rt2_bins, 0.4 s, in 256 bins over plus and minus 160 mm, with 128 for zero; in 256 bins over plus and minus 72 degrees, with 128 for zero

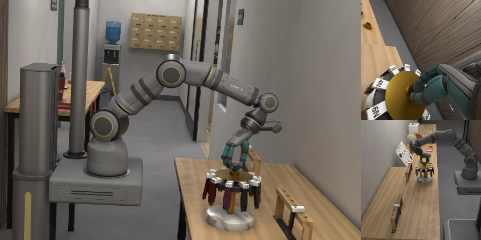R 454 -105 187, 0 0 -100, -90 -44 0, 24, tips 14 20 104, 18 57 105, 4 57 105. Base. Camera 146 -1509 594, 9 98 -19, 99 -8 8

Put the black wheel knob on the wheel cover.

0 128 128 128 128 128 128 139 127 113 130 129 139 129 128 138 129 128 128 128
